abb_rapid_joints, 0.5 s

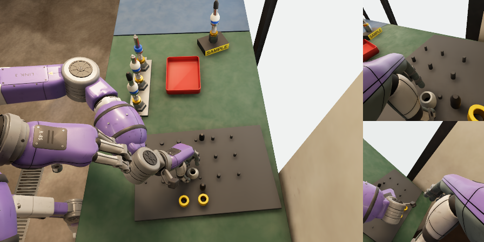R joints 135 30 -65 118 -96 110 -97, 418 -46 381, 0 0 -100, 100 0 0, 96, tips 15 -12 123, 21 106 124, 4 106 125, -13 107 122. L joints 98 16 -92 84 33 -87 130, 611 23 38, 26 -22 -94, -65 -76 0, 28, tips 15 -17 124, 15 -77 125, 6 -44 74, -10 -41 66. Torso joints 441. Base. Camera 558 -250 806, 6 51 -86, 98 -18 -4
T_ROB_R: MoveAbsJ [134.6,30.3,-65.4,118.1,-96.5,110.5,-96.6], vmax, fine, tool0;
T_ROB_R: g_MoveTo 96.0;
T_ROB_R: Set_thumb [14.9,-12.0,123.1];
T_ROB_R: Set_index [21.1,105.6,124.2];
T_ROB_R: Set_middle [4.0,106.3,125.3];
T_ROB_R: Set_ring [-12.5,106.7,121.6];
T_ROB_L: MoveAbsJ [97.7,16.3,-91.6,84.3,32.9,-87.1,129.6], vmax, fine, tool0;
T_ROB_L: g_MoveTo 28.1;
T_ROB_L: Set_thumb [15.0,-17.0,124.4];
T_ROB_L: Set_index [14.9,-76.5,125.3];
T_ROB_L: Set_middle [6.4,-43.7,74.1];
T_ROB_L: Set_ring [-10.3,-40.6,65.5];
Set_torso [440.8];
Set_base [0.0,0.0,0.0];

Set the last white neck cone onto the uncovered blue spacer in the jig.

T_ROB_R: MoveAbsJ [134.4,30.4,-65.5,118.2,-96.6,110.3,-96.6], vmax, fine, tool0;
T_ROB_L: MoveAbsJ [97.2,15.8,-93.3,82.9,32.5,-85.4,130.7], vmax, fine, tool0;
T_ROB_L: g_MoveTo 25.1;
T_ROB_L: Set_thumb [15.1,-20.3,124.3];
T_ROB_L: Set_index [14.9,-73.5,125.2];
T_ROB_L: Set_middle [6.4,-43.8,73.4];
T_ROB_L: Set_ring [-10.2,-40.6,65.6];
Set_torso [441.7];
